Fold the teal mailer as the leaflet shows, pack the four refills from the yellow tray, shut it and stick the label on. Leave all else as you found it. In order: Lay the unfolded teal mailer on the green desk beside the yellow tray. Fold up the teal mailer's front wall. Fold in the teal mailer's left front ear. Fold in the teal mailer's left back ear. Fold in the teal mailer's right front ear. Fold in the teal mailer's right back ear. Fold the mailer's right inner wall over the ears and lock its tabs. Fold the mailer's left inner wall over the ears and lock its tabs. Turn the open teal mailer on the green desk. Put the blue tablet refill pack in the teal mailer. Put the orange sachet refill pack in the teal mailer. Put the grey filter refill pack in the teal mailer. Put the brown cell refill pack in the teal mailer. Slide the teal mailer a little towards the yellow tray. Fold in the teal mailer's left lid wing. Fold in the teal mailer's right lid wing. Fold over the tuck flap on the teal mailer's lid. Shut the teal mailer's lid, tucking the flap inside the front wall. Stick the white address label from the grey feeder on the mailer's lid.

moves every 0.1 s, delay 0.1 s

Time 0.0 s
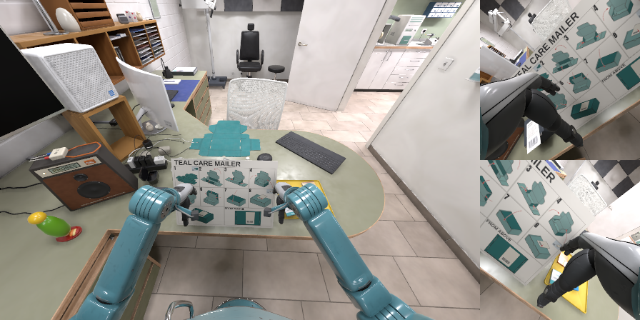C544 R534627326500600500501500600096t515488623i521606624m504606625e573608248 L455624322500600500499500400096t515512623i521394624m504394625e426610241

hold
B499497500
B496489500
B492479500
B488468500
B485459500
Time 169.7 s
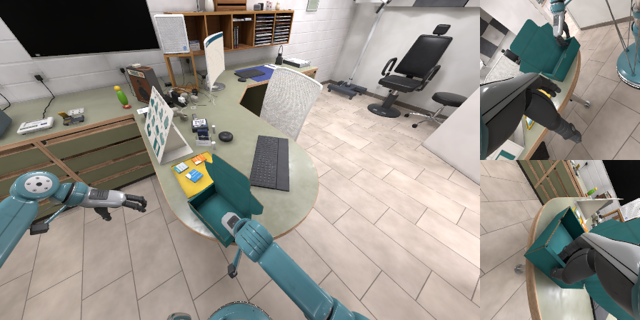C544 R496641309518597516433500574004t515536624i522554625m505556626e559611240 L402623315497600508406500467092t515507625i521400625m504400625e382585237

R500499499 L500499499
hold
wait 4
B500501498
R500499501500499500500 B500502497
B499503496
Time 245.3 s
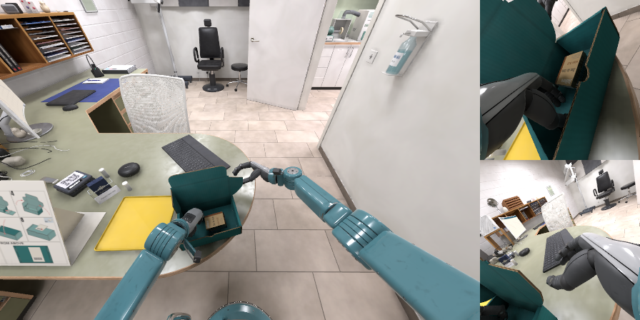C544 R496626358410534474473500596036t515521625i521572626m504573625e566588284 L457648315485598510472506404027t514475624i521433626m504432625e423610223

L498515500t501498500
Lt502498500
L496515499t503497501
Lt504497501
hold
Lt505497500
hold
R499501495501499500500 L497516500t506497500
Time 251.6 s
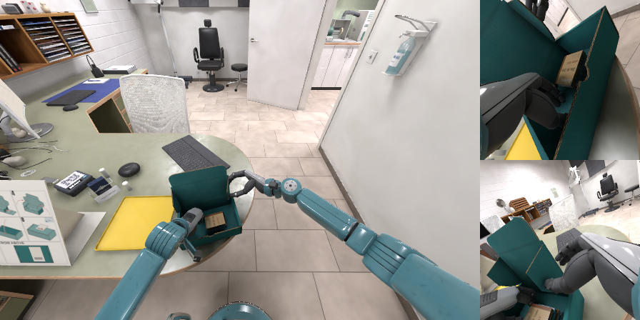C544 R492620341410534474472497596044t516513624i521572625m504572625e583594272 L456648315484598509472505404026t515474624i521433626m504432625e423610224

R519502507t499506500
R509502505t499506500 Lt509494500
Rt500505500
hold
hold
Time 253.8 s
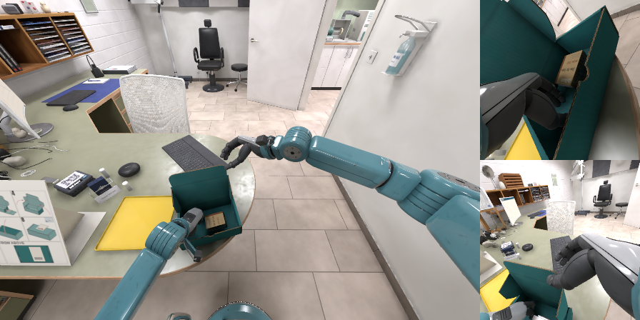C544 R485585341428566479472500596033t515522625i521571625m504571625e590561293 L456648315484598509472505404026t515474624i521433626m504432625e423610224

R474515496500500499500i500496500
R476522495i500496500m500496500
R477523495t500504499m500499500 Lt509495500
R483517497t500501500i500499500
R492508500t500504500i500495500m500496500
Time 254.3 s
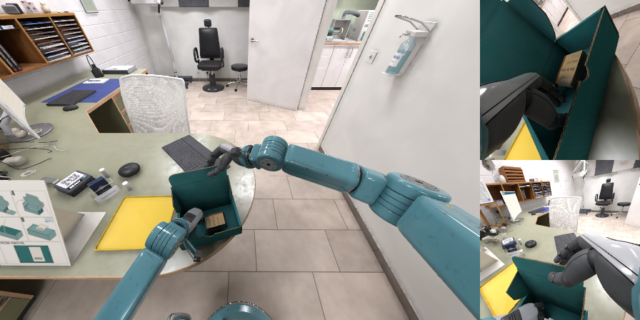C544 R473593338429567479472500596022t516529624i521565625m504567625e581568294 L456648315484598509472505404026t515474624i521433626m504432625e423610224

Ri500495500
R500502502t499505500i500495500m500495500
Rt499505500i500494500m500495500
Rt500505500i500495500m500495500
Rt500505500i500494500m500495500
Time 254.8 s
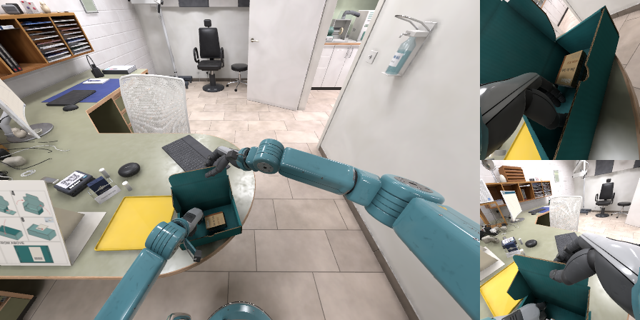C544 R473594338429567479472500596008t515535625i521558626m504560625e580568294 L456648315484598509472505404026t515474624i521433626m504432625e423610224

Rt500505500i500494500m500495500
R500501502t500505500i500494500m500495500
Rm500495500
Rt500500499i500499499m500495500 Lt509494501
R499502502500500500500t501511497i499491497m500498499
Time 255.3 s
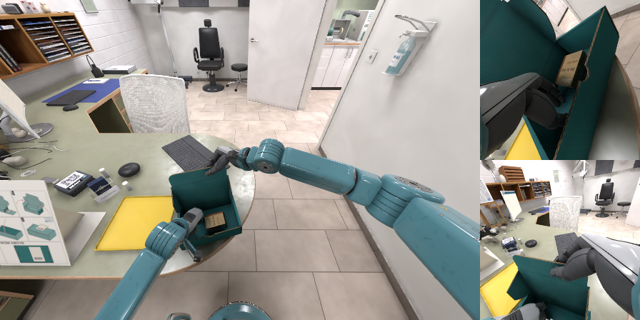C544 R473594338429567480472500596000t515538625i521553626m504553626e580568294 L456648315484598509472505404026t515474624i521433626m504432625e423610224

R501503497509500504500t502522492i498486494m500496497
R503504491521500509500t504532486i498482492m500495496
R504506487529499511500t503530486i498481491 Lt509495499
R504508487531499511500i499478490m500493497 L498516499
R503511488532500510500i498477489
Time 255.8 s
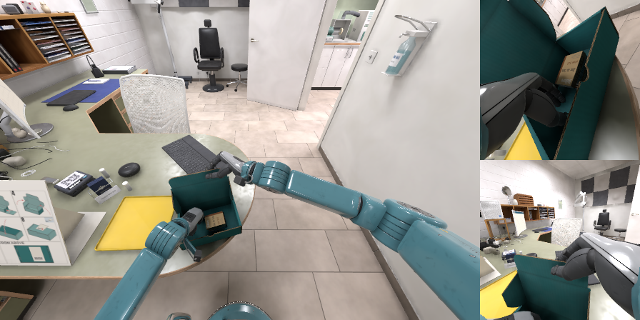C544 R474594334419559502474461589000t516541624i521554627m504552624e585584282 L456648315484598509472504404025t515473625i521433626m504432625e423610224

R503513489532500510500
R502517491532500509500 L499516500t508496499
R501520494531501508500t500526488
R501522496529501507500 Lt508496499
R500525498528501507500
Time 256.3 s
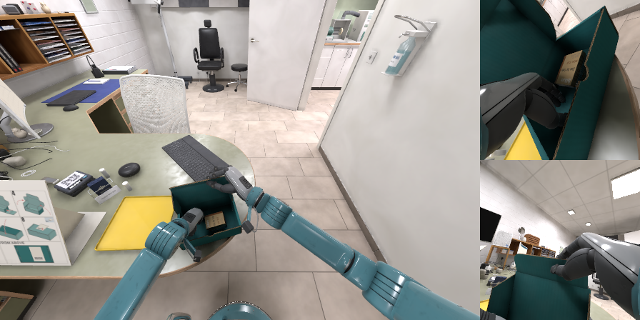C544 R475598329411534529485416553000t518543624i522555627m503553625e575605257 L456648315484598510472505404025t515473624i521433626m504432625e423610225

R500525499526501507500t501526488m501492496
R499525500525501506500
R499522502522501505500i497477490m502489494 L499516500t508497500
R499521504519501505500
R498516504513500503500
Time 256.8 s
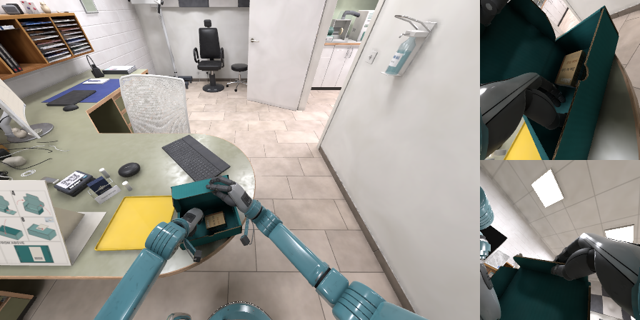C544 R476605329409507540498401511000t516542624i522553626m505556626e559608254 L456648315484598510472505404026t515473624i521433626m504432625e423610224

hold
R499506503t505528486i497480491
hold
hold
Lt508497501
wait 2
Rt506528486m499486493 L499516499500500500500
Lt507497500
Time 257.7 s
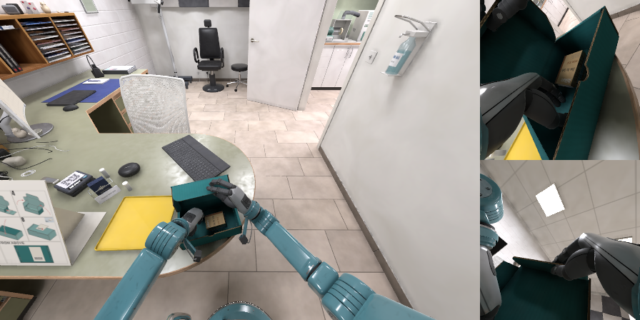C544 R475606329408503540499400506000t516542624i522553626m505556626e557607256 L456648315484598510472505404026t515473624i521433626m504432625e423610224

hold
hold
hold
R499501502500500500500
hold
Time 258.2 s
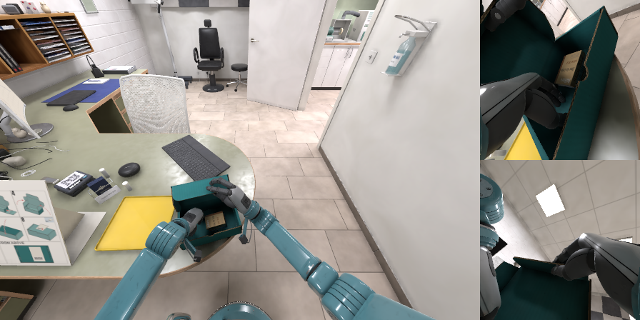C544 R475606329408503540499400505000t515542624i522553626m502556626e557607256 L456648315484598509471504404025t515473624i521433626m504432625e423610225

Rt508528486m502487494 Lt507498501
hold
hold
R499501502500500500500
Lt507498500
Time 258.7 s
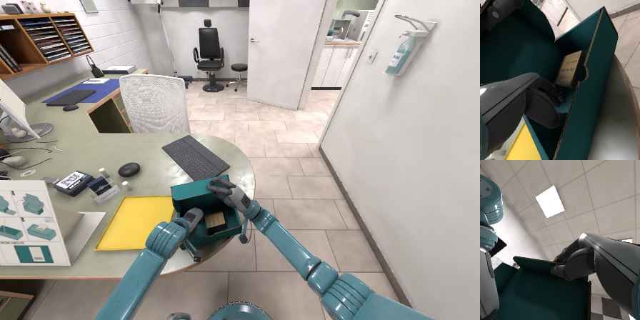C544 R475605329408502540500400504000t516542625i522553626m502555625e557607256 L456648315484598509471504404026t515473625i521433626m504432625e423610224

hold
Lt506499500
Rt507527487i497481492m502490495
Rt503514495i498491497m501495498
Rt500499500i499500500m499500500
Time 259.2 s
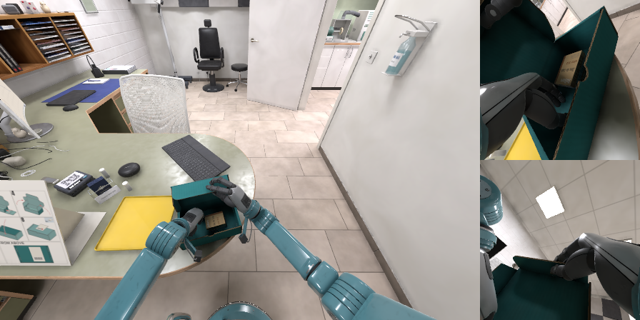C544 R475604329408501540500400503000t517542625i523553627m503555625e557607256 L456648315484598509471504404026t515473624i521433626m504432625e423610224

Ri499501500m499501500
Rt500498500i500501500m500501500
Rt500498499i501504500m500502499
Rt500497500i501504500m500503499
Rt500495500i500508499m500506500
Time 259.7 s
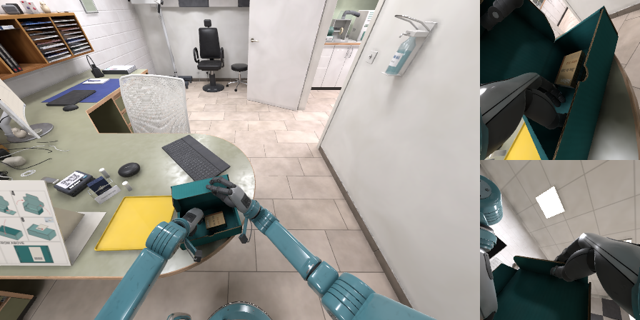C544 R475604329408502540500400504002t516539624i522555627m502557625e557607256 L456648315484598509471504404026t515473624i521433626m504432625e423610224

R499503502i500509498m502504500
Rt499497500i499508497m502502500
Rt499499500i499502496m502499500
R501499502491500497500t499497500i499502497m501502500
R502495502481500493500
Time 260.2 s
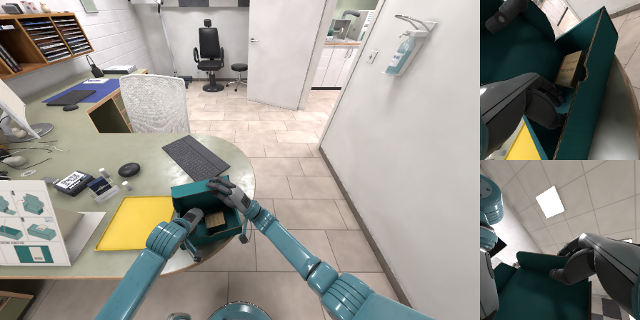C544 R475605329408503540499400505015t515534625i521566624m504563626e558607255 L456648315484598509471504404026t515474624i521433626m504432625e423610224

R503491501474500492500t500493500i499504499m500506500
R503485501470499491500t500494500i499504500m500506500
R504480499469500491500t500493500i500504500m500506500 L498512499
R508479492474500493500t500493500i501503502m500504500 L498501499
R510479488478501494500m500503500 L498486495500501498500
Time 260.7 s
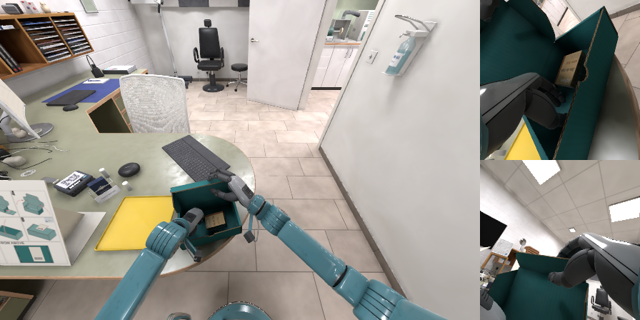C544 R477598327411535530484416551029t515526625i520571623m504571626e579604255 L456648314484598509471504404025t515473624i521433626m504432625e423610224

R508475490476501492500t500491500i500506502m500507500 L499467485499503493500
R503472495473502490500t500491500i500507501m500507500 L497457475497507489500t497501500
R497477503471502488500 L490461472495515490500t495501500
R493485509471501488500 L480471474495522494500
R490491515471501488500 L470481480496528497500t497501500
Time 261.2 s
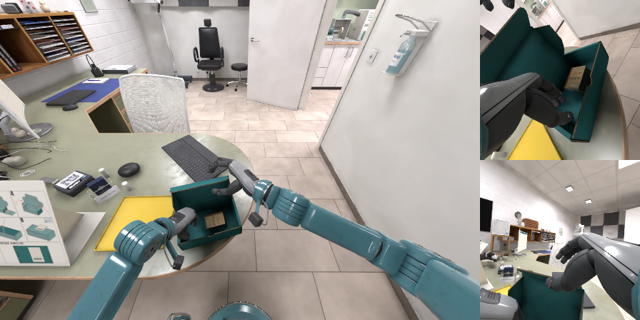C544 R479587324419558510475452584048t515515625i521579625m504579626e590585277 L454631304498600505457504410025t517473625i521433626m504432625e407604220

R487496520471501488500 L463489488496531498500t499504500i500497500m500497500
R484502524471500489500 L458495501496530499500t499509500i500491500m500492500e447461514
R483507528471500489500 L457499515496525499500t500514500i500486500m500487500e464469524
R482510530471500490500 L459502531495519498500t500514500i500486500m500486500e480481536
R484510526474500491500 L465504542495513498500e494492546
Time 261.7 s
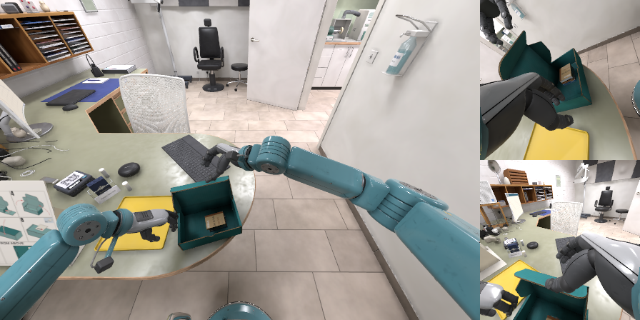C544 R472588335433570476472506596049t515515625i521579625m504579626e576565296 L434628304501600498420500440045t515483625i521422626m504423625e384588230

R490506515485500495500 L475506551495508498500
R497502505495500499500 L488508554495506498500
L504510552495507498500
L518512546495508497500
L533514539494510497500
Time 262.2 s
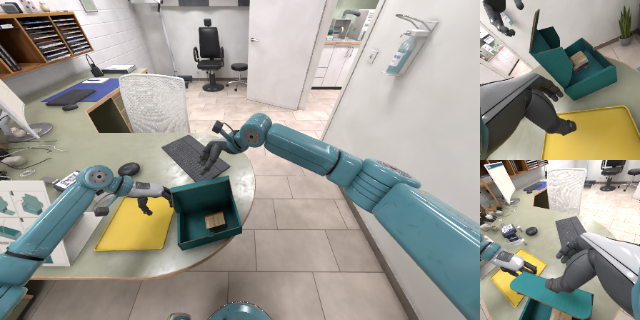C544 R469589339437568462472526592049t515515625i521579625m504579626e569562299 L427631329505599488411499454059t515490625i521416626m504416625e393588260

L545514530494510497500
L554513520496507498500
L551511511498504499500
L530507504
L510503501
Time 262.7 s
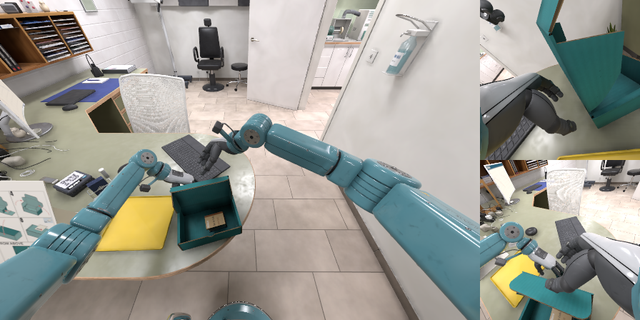C544 R469589339437568462472526593049t515515625i521579625m504579626e569562299 L451638341507598479406500467059t515490625i521416626m504416625e411588277

L500501500
R500500500
hold
hold
R501500499
R501499498
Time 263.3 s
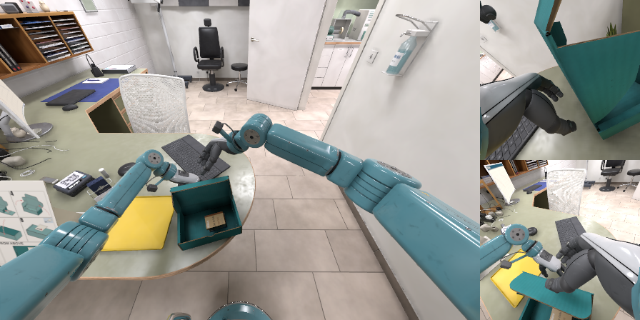C544 R469589339437568462472526593049t515515625i521579625m504579626e569562299 L452638341507598480406500466059t515490625i521416626m504416625e411588277

hold
hold
hold
R498511494 L503500495
R496521488499501499500 L507501489
R499524482493501498500 L508501487500501500500
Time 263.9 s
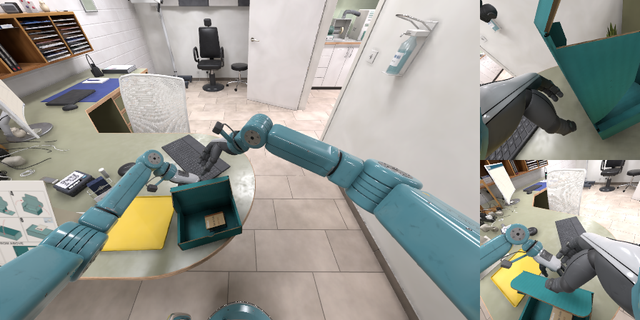C544 R469592337437568462473526593049t515515625i521579625m504579626e569565297 L453638340507598480406500467059t515490625i521416626m504416625e411589275

R503520479488501497500 L508501489
R507521474484500495500 L505501493
R508520471485500495500
R507516475496500499500
R506511482508500502500
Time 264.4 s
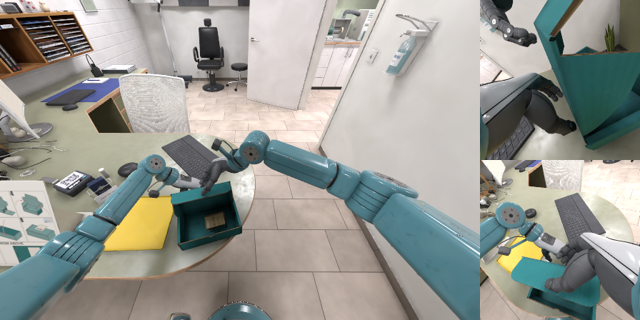C544 R471603324441563449476547585050t515514625i521579625m504579626e572570295 L455638336507598480406500467059t515490625i521416626m504416625e410591272

R504508486514500504500
R504507487516500504500
R503508487516499505500
R503509487516499505500t499501499
R503510488516500504500m499500499
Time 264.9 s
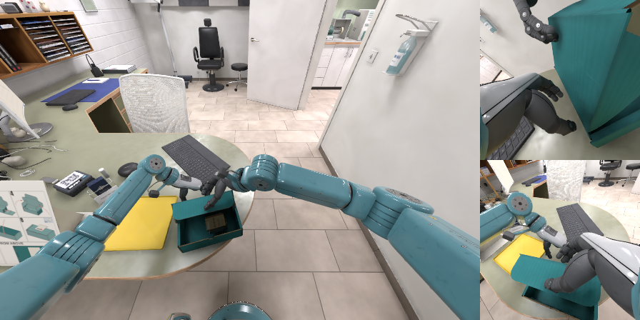C544 R473607318436569466473522594050t516514625i521579625m504579626e581577288 L455638336507598480405500467059t515490625i521416626m504416625e410591272

R503511488515500504500t498500499
R503511490515500504500
R502510492514500504500e508517481
R502509493514500504500t497501500e507516481
R502510494514500504500t497501501m501500501
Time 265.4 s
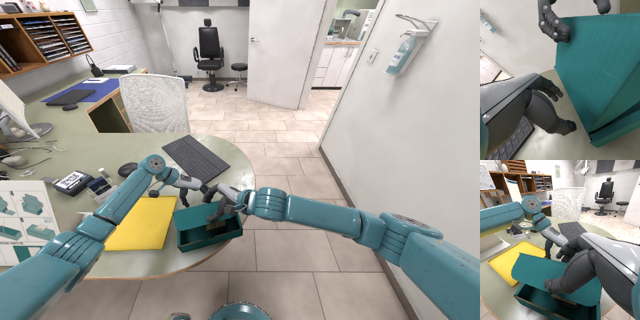C544 R474612313431571484473495596050t516514624i521579625m503579625e585587278 L455638336507598480405500467059t515490625i521416626m504416625e410591273

R502511495513500504500
R502511496511500503500
R501511498511500503500
R501512499511500503500t498502500
R500516501510501503500
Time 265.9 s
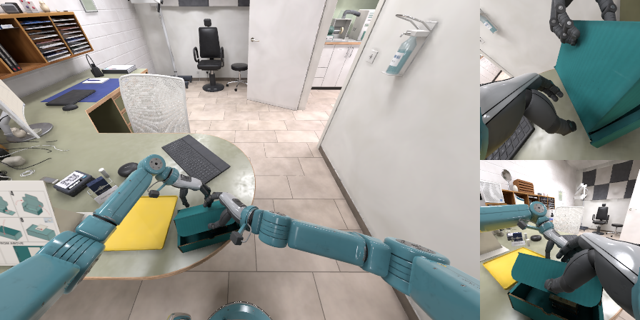C544 R475617311427568498473473593050t515514625i521579625m504580626e587595267 L455638336507598480405500467059t515490625i521416626m504416625e410591273

R500518503508501502500
R500513502
R500506503502500500500m499499499
Rt498503499 Lt500501500
R500502502 Li500499499
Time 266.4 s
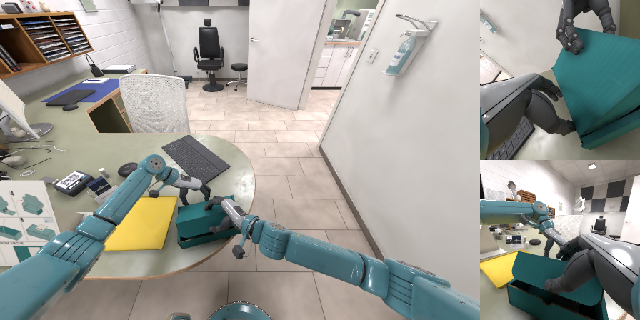C544 R475622311425566504474464590051t515513625i521579625m504580625e586599262 L455638336507598480405500467059t515490625i521416626m504416625e410591273

R500503503
R499508506500501499500m500498500 Lt501501499
R498513508499501499500t498504500
R499515507500501500500 Li501500500
R500515504503501501500t500506500i500498500m500499500 Lt501500500
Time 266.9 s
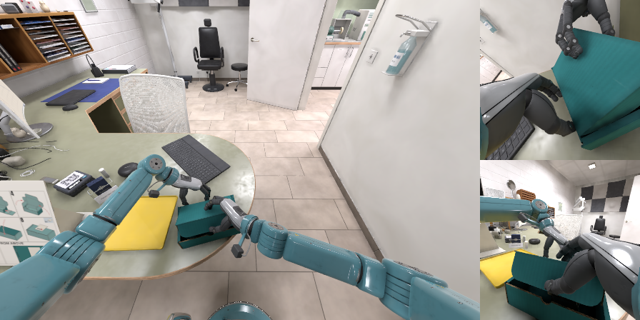C544 R474625312425566505475465590053t514511624i521579625m505581625e584600261 L455638336507598480406500467060t515491624i521416625m504416625e410591273

R501513500505501501500t502510500i500495500m499498500
R501512498506501501500t501508500i500497500m499498500
R501511498504500500500t500502500i500501500m500498500
R501512500t500499500i500503500m500498500 Li500500501
R500512501t500498500i500504500m500498500 Lt502500501
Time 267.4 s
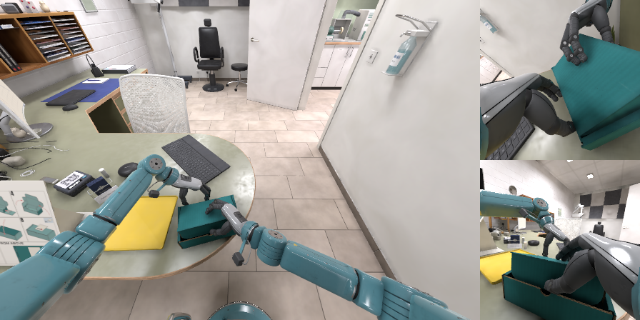C544 R474629312423564510476457587054t514511625i521577625m505583625e582604254 L455638336507598480406500467060t515491624i521416625m504416625e410591273

R500513500m499498500
R500513500t499500500i500503500m499499500
R501512501t498496500i500505500m499503500
R501512501t497490499i500512500m498510500
R501513502t496487499i500512500m498513500
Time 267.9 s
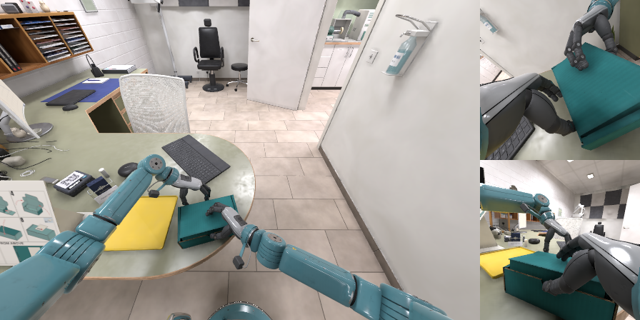C544 R474634311423564510476458587062t517507625i521583625m506586625e580605251 L455638336507598480405500467060t515491625i521416626m504416625e410591273

R500509502m497511500 Li501499500
R500507501t500498500 Lt500498500i500501500m500501500
Rt501502501 Lt500494500i500503500m500502500
Rt501503501m497499501 Lt500492499i500505499m500503499
Rm497497501
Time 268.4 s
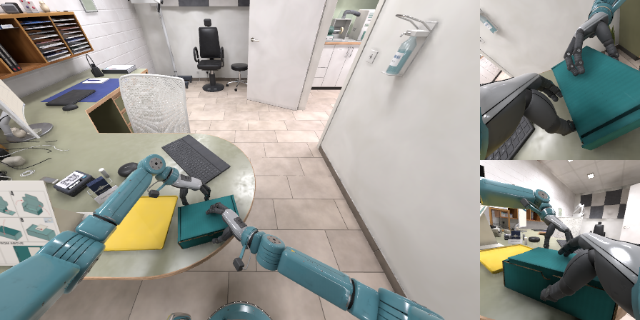C544 R474637311424564510476457587083t514498624i521593625m505600624e579606250 L455638336507598480405500467057t515488625i521417626m504417625e410591273

Rm497495501 Lt501497500i500502500m500501500
Rt501501500m497494501 Lt500501500m500499500
Rm498493501 Lt500503500i500499500
Rm498492501 Lt500504500i500498500m500498500
Rm498491501 Lt500504500
